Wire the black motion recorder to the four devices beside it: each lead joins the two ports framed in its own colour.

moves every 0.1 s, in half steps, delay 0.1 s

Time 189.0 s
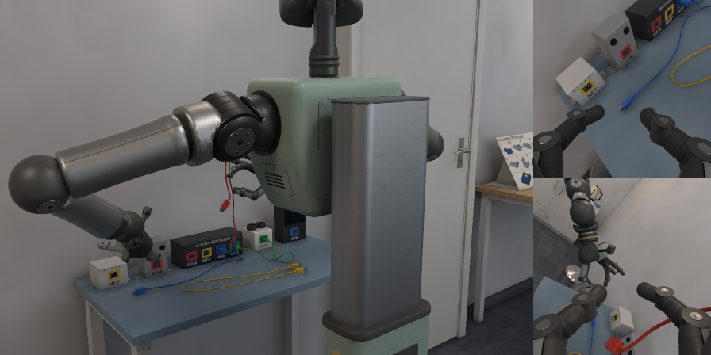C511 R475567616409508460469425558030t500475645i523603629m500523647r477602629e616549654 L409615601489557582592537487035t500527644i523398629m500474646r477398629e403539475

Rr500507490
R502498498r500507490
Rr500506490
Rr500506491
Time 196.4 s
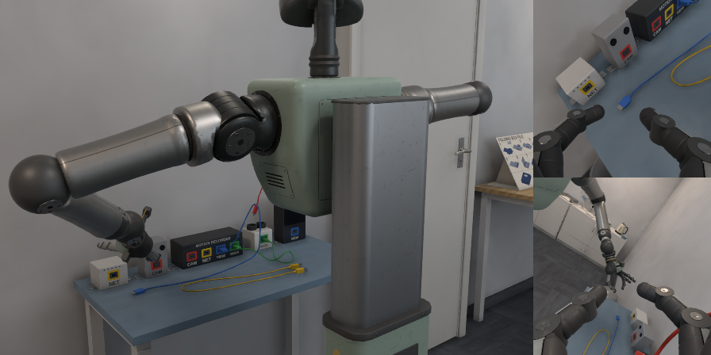C511 R527543651423505437448438559030t500475645i523603629m500523647r477608624e643514637 L409615601489557582592537487035t500527644i523398629m500474646r477398629e403539475

R523498518r500503493
R515498509r500504493
Rr500504493
Rr500504493
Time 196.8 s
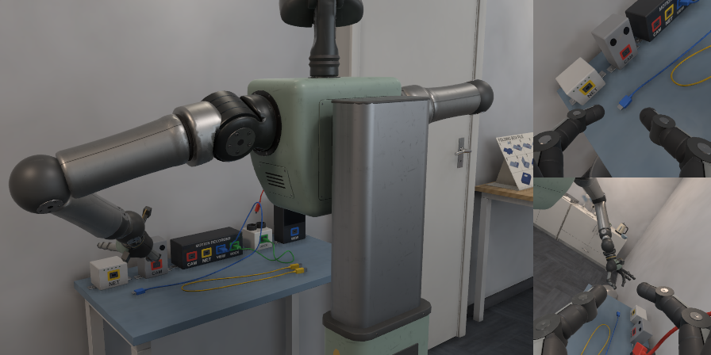C511 R530543654423505437447438559030t500475645i523603629m500523647r477608624e643514636 L410615601489557582592537487035t500527644i523398629m500474646r477398629e403539475

R500498498r500504493
Rr500504493
Rr500503493
Rr500503493
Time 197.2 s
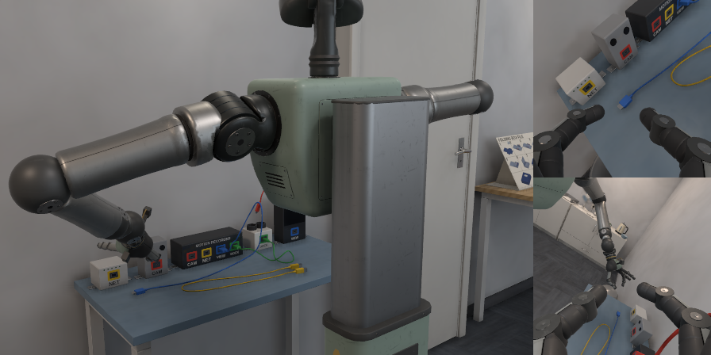C511 R530543654423505437447438559030t500475645i523603629m500523647r477608624e643514636 L409615601489557582592537487035t500527644i523398629m500474646r477398629e403539475

Rr500503493
Rr500503493
Rr500503493
Rr500503494
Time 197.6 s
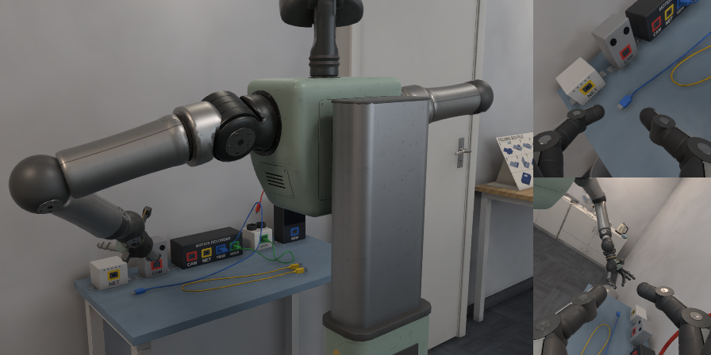C511 R530543654423505437447438559030t500475645i523603629m500523647r477608624e643514636 L410615601489557582592537487035t500527644i523398629m500474646r477398629e403539475

Rr500503494
Rr500503494
Rr500503493
Rr500503493
